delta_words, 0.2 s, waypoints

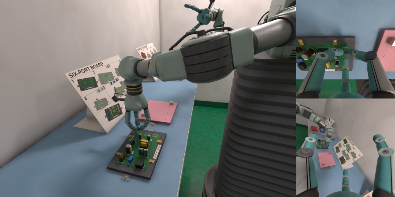R 251 -20 975, -78 7 -62, -62 6 78, 142, tips 0 -82 147, 71 41 147, -71 41 147. L -63 371 539, 0 100 0, -19 0 98, 16, tips 0 17 146, 13 -8 146, -14 -8 146. Base. Camera 420, -2 42 91, 100 6 0

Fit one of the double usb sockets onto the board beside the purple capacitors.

R right 0 tipaway 0t500500500 L left 1 down 12 tipaway 0 close 15t500495498i494504497m505503498 B500500500
